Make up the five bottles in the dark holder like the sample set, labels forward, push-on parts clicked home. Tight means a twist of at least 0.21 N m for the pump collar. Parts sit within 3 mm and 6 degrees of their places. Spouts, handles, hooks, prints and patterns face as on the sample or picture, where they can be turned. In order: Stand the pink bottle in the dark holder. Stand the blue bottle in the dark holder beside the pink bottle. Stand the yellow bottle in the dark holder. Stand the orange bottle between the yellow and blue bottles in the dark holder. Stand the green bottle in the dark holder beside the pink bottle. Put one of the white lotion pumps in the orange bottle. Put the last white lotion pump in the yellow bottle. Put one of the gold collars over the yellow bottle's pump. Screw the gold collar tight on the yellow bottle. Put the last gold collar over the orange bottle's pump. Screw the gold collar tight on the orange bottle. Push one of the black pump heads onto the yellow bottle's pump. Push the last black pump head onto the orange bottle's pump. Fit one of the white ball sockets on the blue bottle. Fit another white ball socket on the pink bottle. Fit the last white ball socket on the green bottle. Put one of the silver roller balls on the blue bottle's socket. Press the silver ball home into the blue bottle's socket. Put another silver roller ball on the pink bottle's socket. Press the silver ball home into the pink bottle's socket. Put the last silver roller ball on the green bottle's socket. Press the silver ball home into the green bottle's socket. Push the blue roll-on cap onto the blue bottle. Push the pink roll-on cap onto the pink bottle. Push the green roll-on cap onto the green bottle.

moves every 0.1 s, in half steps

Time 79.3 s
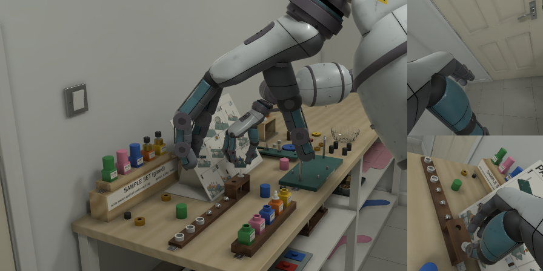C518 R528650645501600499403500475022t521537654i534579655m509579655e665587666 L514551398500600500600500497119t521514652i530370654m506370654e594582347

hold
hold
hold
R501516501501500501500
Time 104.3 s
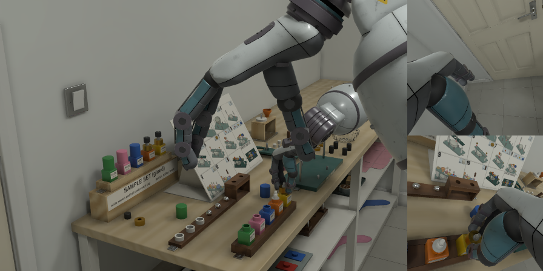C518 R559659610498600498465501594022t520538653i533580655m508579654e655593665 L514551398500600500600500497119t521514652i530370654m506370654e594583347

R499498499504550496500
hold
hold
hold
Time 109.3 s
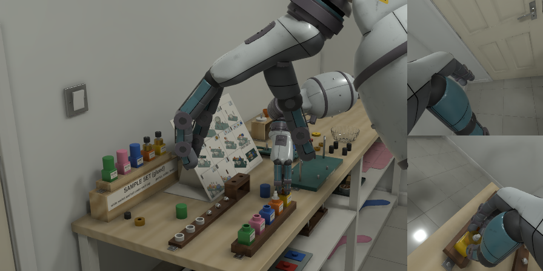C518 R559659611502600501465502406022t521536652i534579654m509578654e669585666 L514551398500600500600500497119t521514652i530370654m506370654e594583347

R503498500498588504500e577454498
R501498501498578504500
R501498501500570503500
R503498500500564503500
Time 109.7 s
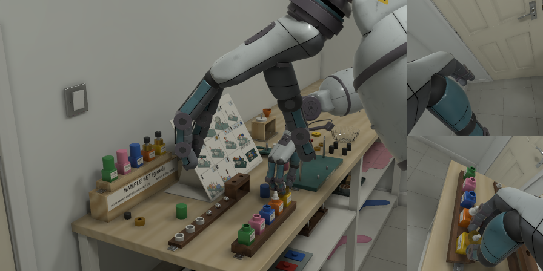C518 R559659611502600500421501439022t521536653i534579654m509578654e680578666 L514551398500600500600500497119t521514652i530370654m506370654e594583347

R501500499500562503500
R501500499500562503500
R501500499500562500500
R501498499500560500500e504510502
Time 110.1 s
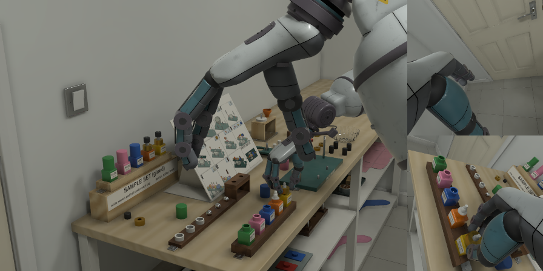C518 R559659611501600500402501478022t521536653i534579654m509578654e684574665 L514551398500600500600500497119t521514652i530370654m506370654e594583347

R500498500501562501500
R500500500501570501500
R500500500501578501500
R499498499501586501500
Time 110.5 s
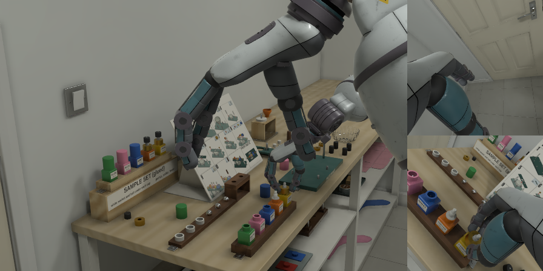C518 R559659611501600499403501525022t521536653i534579654m509578654e680578666 L514551398500600500600500497119t521514652i530370654m506370654e594583347

R499498499503598500500
R499500499501608499500
R499500499501610499500
R499500499503600497500e378568484
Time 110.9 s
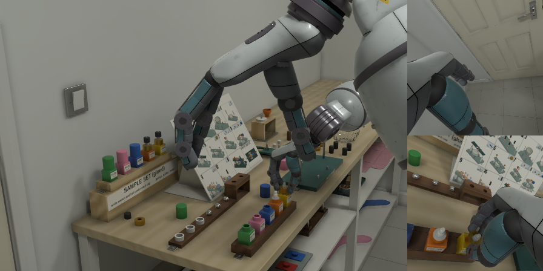C518 R559659611499600498444502583022t521536653i534579654m509578654e661590666 L514551398500600500600500497119t521514652i530370654m506370654e594583347

R499500499506578497500
R499498499506550497500t502513497i499493498m499493498
R501498499503524497500t500502500i500499500m500499500
R500498500t500499500i500501500m500501500
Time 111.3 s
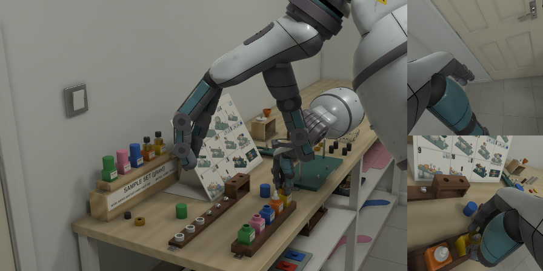C518 R559659610500600500480500598023t521535653i534579655m509579655e647598663 L514551398500600500600500497119t521514652i530370654m506370654e594582347

hold
Rt500500499i500501500m500501500
Rt500500499i500501500
Rt500497500i500504500m500504500
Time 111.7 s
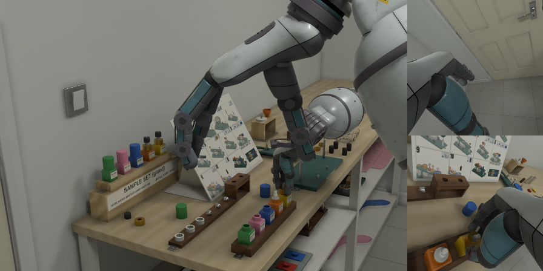C518 R559659610500600500480500598027t520534652i534581655m509580655e647598663 L514551398500600500600500497119t521514652i530370654m506370654e594582347

Rt501494500i500506499m500508499
Rt501495501i500505500m500506500
Rt501498501i500502500m500503500
R500500500500494500500
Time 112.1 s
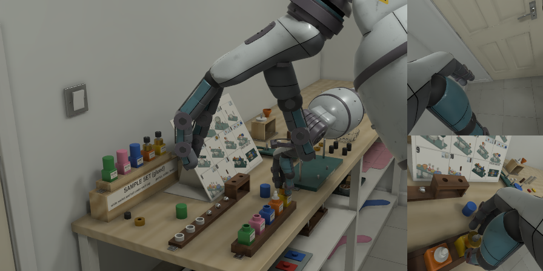C518 R559659610500600500480500598038t521528653i534587654m509587655e647598663 L514551398500600500600500497119t521514652i530370654m506370654e594583347

R500500500500474500500
R501500501500450500500
R503500503500422500500
R504500502499400501500
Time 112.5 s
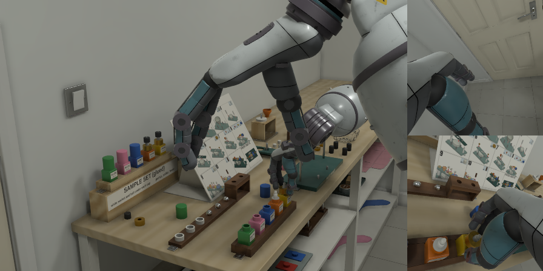C518 R559659610501600500450500587037t521529653i534587654m509587655e656593665 L514551398500600500600500497119t521514652i530370654m506370654e594583347

R504498502499390501500
R501496501497392503500e619434503
R500498503497402503500
R500500503497412503500
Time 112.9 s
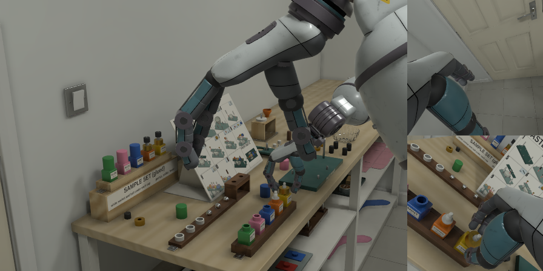C518 R559659610501600501405501530037t521529653i534587654m509587655e678581666 L514551398500600500600500497119t521514652i530370654m506370654e594583347

R500500503496422501500
R500498503496432501500
R498498504496438501500e510476496
R500500503499442501500
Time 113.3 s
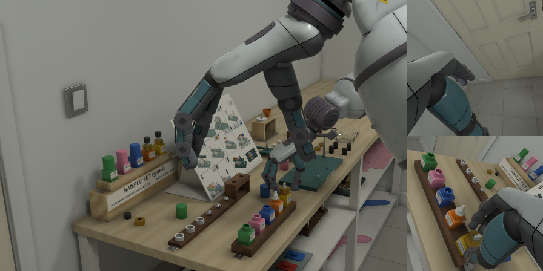C518 R559659611501600500402501481037t521529653i534587654m509587655e684576665 L514551398500600500600500497119t521514652i530370654m506370654e594583347

R497500503499442501500
R496498501499440501500
R499500501499440499500
R499500501499438499500
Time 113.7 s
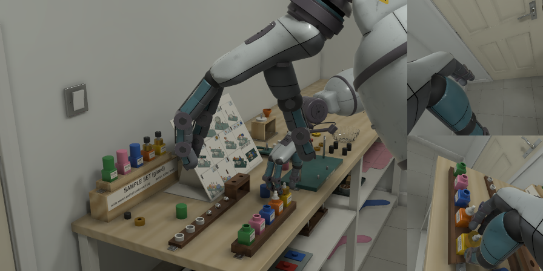C518 R559659611500600501418501442037t521529653i534587654m509587655e681576665 L514551398500600500600500497119t521514652i530370654m506370654e594583347

R499500501499432499500
R499500499499424499500
R499500499499416499500
R497502500499404499500
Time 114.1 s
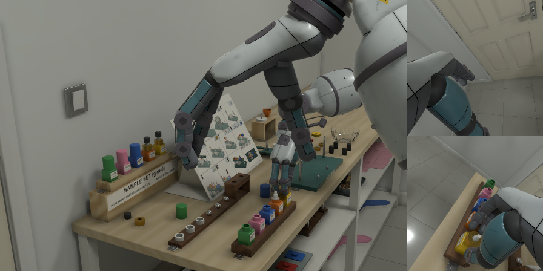C518 R559659611500600500458500409037t521529653i534586654m509587655e672583666 L514551398500600500600500497119t521514652i530370654m506370654e594583347

R497502500500394497500t500504500i500498500m500497500
R497500500500390497500t500507500i500496500m500495500e389562487
R499500499502398496500i500496500m500495500
R499498499503422497500t500505500i500496500m500495500
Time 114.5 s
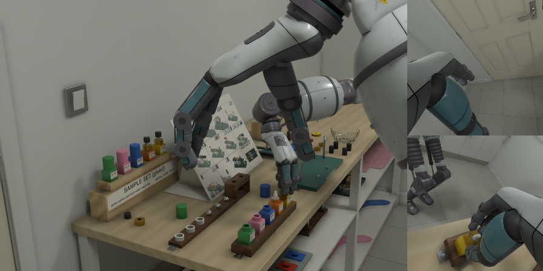C518 R559659611499600499522499402029t522534654i534584654m509584655e653594664 L514551398500600500600500497119t521514652i530370654m506370654e594583347

R500500497503448497500t500502500i500496500m500495500
R500500500503474497500t500500499i500499500m499500500
Rt500508498i499498499m500498499
Rt501517495i499494498m500494497
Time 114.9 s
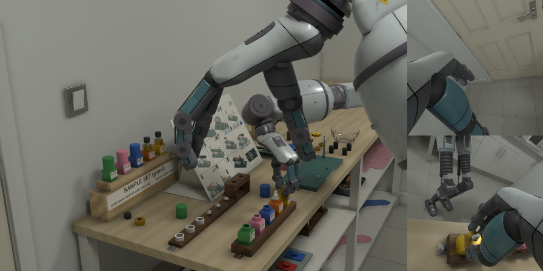C518 R558659611500600500552500414026t522535653i534582654m509581655e646598663 L514551398500600500600500497119t521514652i530370654m506370654e594583347

Rt502525493i498489497m500490496
Rt502523493m499490496
Ri498488497m499489496
hold
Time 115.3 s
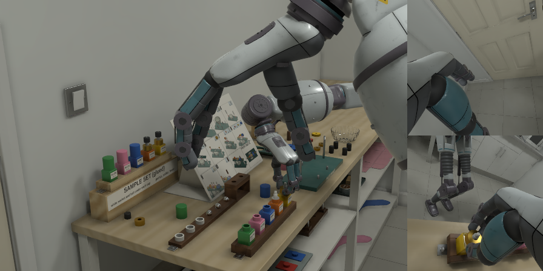C518 R558659611501600500551500414022t522538653i534582654m508580654e645598663 L514551398500600500600500497119t521514652i530370654m506370654e594583347

R501500501500510500500m500490496
R501500501500530500500
R501500501500556500500
R501500501499584501500
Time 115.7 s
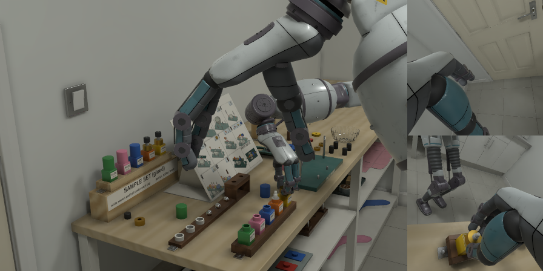C518 R558659611501600501534500406022t521538653i534581654m509580654e650596664 L514551398500600500600500497119t521514652i530370654m506370654e594583347

R501500501499604501500
R504500502499612501500
R503500500500606503500
R503500500500594503500
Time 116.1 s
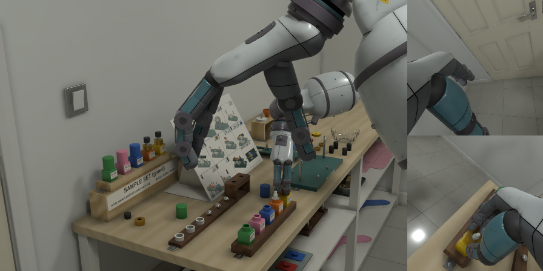C518 R559659611502600501462501408022t521538653i534581654m509579654e670585666 L514551398500600500600500497119t521514652i530370654m506370654e594583347

R501500499498584504500e571454498
R501500501500576503500
R500500500500568503500
R501500499500562503500
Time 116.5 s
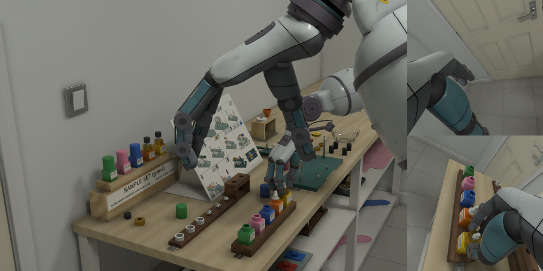C518 R559660611502600500419502441022t521538653i534581654m509579654e680577666 L514551398500600500600500497119t521514652i530370654m506370654e594583347

R501500499500560503500
R501500499500558503500
R501500499501558501500
R501500499501560501500e500514500
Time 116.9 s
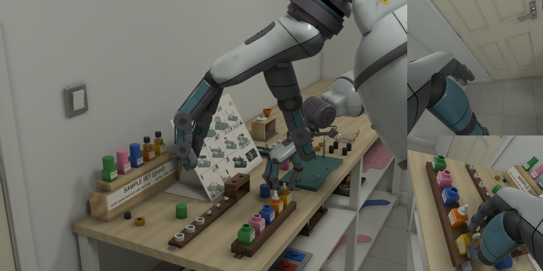C518 R559660611501600500402501478022t521538653i534581654m509579654e684574665 L514551398500600500600500497119t521514652i530370654m506370654e594583347

R499500499500562500500
R499500499500568500500
R500500500501576501500
R499500499503586500500
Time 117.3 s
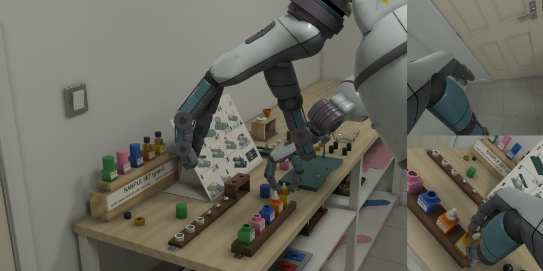C518 R559660611501600499402501519022t521538653i534581654m509579654e680578666 L514551398500600500600500497119t521514652i530370654m506370654e594583347

R499500499503598500500
R499500499501606499500
R499500499501610499500
R499500499503600497500e376574482
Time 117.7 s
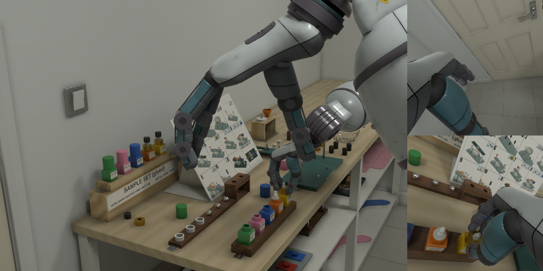C518 R559660611499600498444502583022t521538653i534581654m509579654e661591666 L514551398500600500600500497119t521514652i530370654m506370654e594583347

R497500497504576496500
R499500499504550496500t501513496i499493498m500494498e429528484
R501500499503524497500t500502500i500499500m500499500
Rt500499500i500501500m500501500
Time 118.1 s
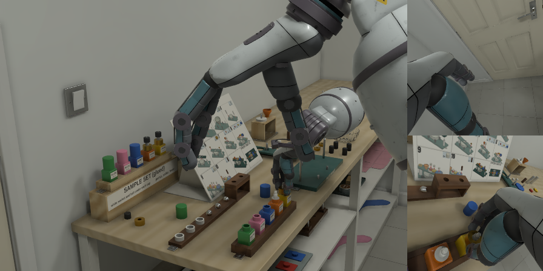C518 R559660610500600499479501598023t521537653i534581654m509580654e647597663 L514551398500600500600500497119t521514652i530370654m506370654e594582347

R500500500501502499500
R500500500i500501500m500501500
Rt500500499i500501500m500501500
Rt500497500i500504500m500504500
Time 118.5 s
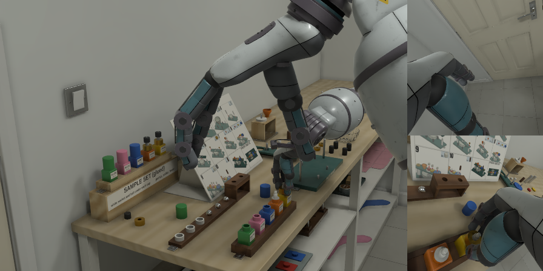C518 R559659610500600500481500598026t521536653i534583655m509581654e647598663 L514551398500600500600500497119t521514652i530370654m506370654e594583347

Rt500493500i499506500m500506500
Ri499504500
Rt500497500i500501500m500502500
R500500500500492500500i500499500
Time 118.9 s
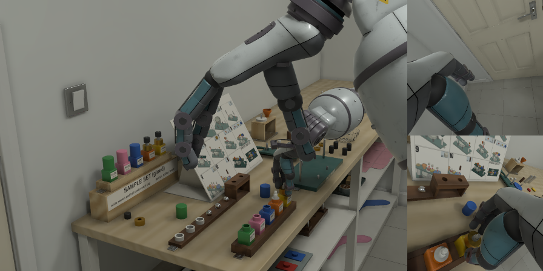C518 R559659610500600500481500598038t521529653i534588655m509587654e647598663 L514551398500600500600500497119t521514652i530370654m506370654e594583347

R500500500500474500500
R500500500500448500500i500499500
R501500501500420500500
R503500503499400501500
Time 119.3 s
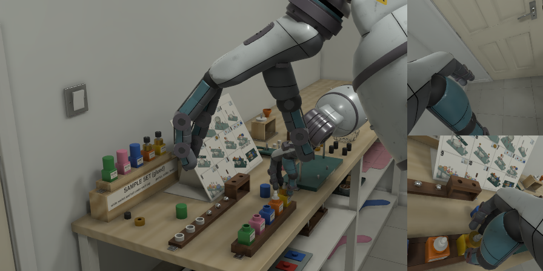C518 R559660610501600500449500586037t521529653i534587655m509587654e656593665 L514551398500600500600500497119t521514652i530370654m506370654e594583347

R503498503499390501500
R503496503499392501500
R501498501497404503500
R500500503496414501500e568460495
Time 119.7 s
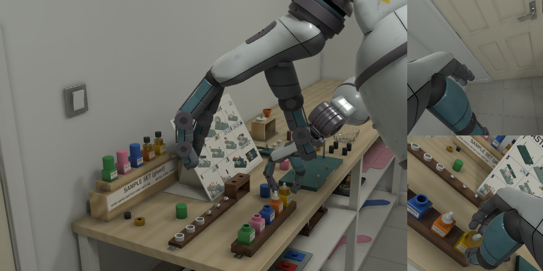C518 R559660610502600501405501530037t521529653i534587655m509587654e678580666 L514551398500600500600500497119t521514652i530370654m506370654e594583347

R500500503496422501500
R498498504497432503500
R500500503497438503500e513474496
R500500503497442500500
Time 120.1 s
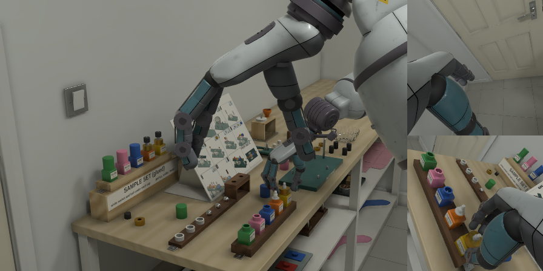C518 R559660611501600501402501481037t521529653i534587655m509587654e684575665 L514551398500600500600500497119t521514652i530370654m506370654e594583347

R499500501497442500500
R496498501497442500500
R499500501499440499500
R499500501499440499500
